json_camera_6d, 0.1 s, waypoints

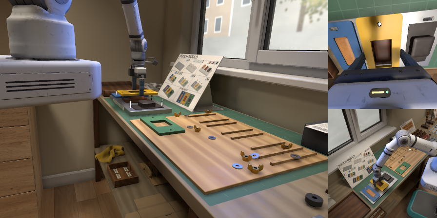R -132 -90 1137, -4 97 25, 43 24 -87, 99. Base. Camera 270, 5 -97 -24
{"arm": {"position": [-0.132, -0.090, 1.137], "rotation": [0.902, -0.067, 0.427, 0.430, 0.242, -0.870], "gripper": 0.099}, "base": [0.000, 0.000, 0.000]}

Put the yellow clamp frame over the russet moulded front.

{"arm": {"position": [-0.132, -0.075, 1.141], "rotation": [0.897, -0.071, 0.435, 0.439, 0.246, -0.864], "gripper": 0.089}, "base": [-0.001, 0.000, -0.001]}
